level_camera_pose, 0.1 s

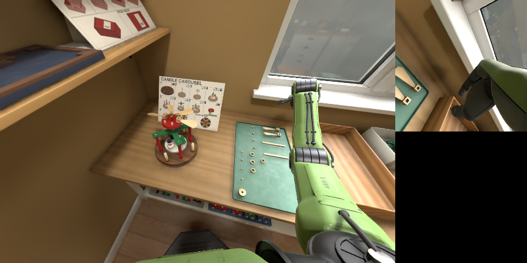R 513 435 546, 49 87 -11, 21 0 98, 12, tips 15 28 125, 15 67 126, 6 43 74, -10 40 66. Base. Camera 642, 0 73 68, 100 0 0
R628609387549587489521500598012t500500500i500500500m500500500r500500500 B500500500

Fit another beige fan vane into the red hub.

R627621387549587490520500598013
